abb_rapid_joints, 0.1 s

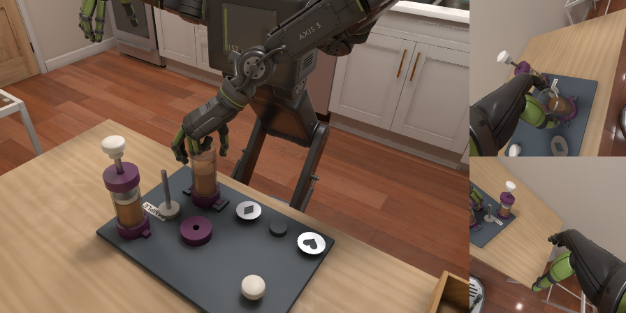R joints 122 60 -74 129 -85 100 -111, 356 -209 323, -1 0 -100, 100 0 -1, 96, tips 15 -12 123, 21 106 124, 4 106 125, -13 107 122, -28 104 102. L joints -41 147 34 119 99 -19 29, 446 103 143, 0 -1 -100, -71 71 0, 66, tips 15 -6 124, 24 -87 126, 6 -87 126, -10 -40 66, -21 -39 59. Torso joints 409. Base. Camera 935 500 615, -66 -43 -61, -55 84 0
T_ROB_R: MoveAbsJ [121.6,60.0,-74.3,128.9,-84.7,100.4,-111.0], vmax, fine, tool0;
T_ROB_R: g_MoveTo 96.0;
T_ROB_R: Set_thumb [15.0,-12.0,123.1];
T_ROB_R: Set_index [21.1,105.6,124.2];
T_ROB_R: Set_middle [4.0,106.3,125.3];
T_ROB_R: Set_ring [-12.5,106.7,121.6];
T_ROB_R: Set_little [-28.1,104.4,102.2];
T_ROB_L: MoveAbsJ [-41.3,146.9,34.2,119.1,99.0,-18.7,28.5], vmax, fine, tool0;
T_ROB_L: g_MoveTo 65.8;
T_ROB_L: Set_thumb [15.0,-6.3,124.5];
T_ROB_L: Set_index [24.0,-86.7,125.6];
T_ROB_L: Set_middle [5.8,-87.4,125.7];
T_ROB_L: Set_ring [-9.6,-40.0,66.1];
T_ROB_L: Set_little [-21.5,-38.5,59.4];
Set_torso [408.6];
Set_base [0.0,0.0,0.0];

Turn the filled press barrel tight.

T_ROB_R: MoveAbsJ [121.7,60.0,-74.2,128.9,-84.7,100.5,-111.0], vmax, fine, tool0;
T_ROB_L: MoveAbsJ [-42.3,146.7,38.1,121.8,80.3,-27.0,56.5], vmax, fine, tool0;
T_ROB_L: g_MoveTo 65.4;
T_ROB_L: Set_thumb [14.7,-5.7,124.5];
T_ROB_L: Set_index [24.0,-86.5,125.6];
T_ROB_L: Set_middle [5.8,-87.3,125.7];
T_ROB_L: Set_ring [-9.6,-40.0,65.8];
T_ROB_L: Set_little [-21.1,-38.6,58.8];
Set_base [-0.2,0.2,0.0];
